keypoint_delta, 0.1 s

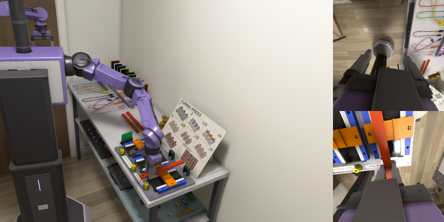R -1 848 956, -1 100 0, 56 1 -83, 19. L -718 549 1671, 0 100 0, 95 0 32, 94. Base. Camera 923, 4 48 88, 100 -9 0

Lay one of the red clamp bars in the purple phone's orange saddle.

R500512487515501484493500515 L500500501 B500500500
